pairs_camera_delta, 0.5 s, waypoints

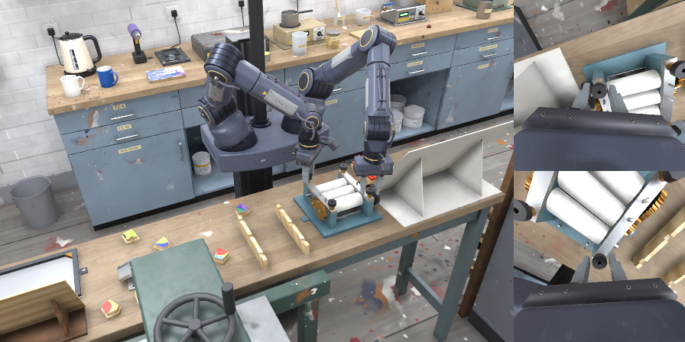R 173 17 1463, 4 82 56, -45 52 -73, 35. L 361 62 1382, 4 82 56, -100 5 1, 35. Base. Camera 964, -5 -82 -57

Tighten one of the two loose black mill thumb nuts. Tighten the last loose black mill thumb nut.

R: position x=+0 y=+1 z=+0 rotation rx=-2.6 ry=-50.4 rz=-34.6 | L: position x=+1 y=+0 z=+0 rotation rx=-2.6 ry=-50.6 rz=-34.7 | base forward=+0 left=+0 turn_left=+0.0
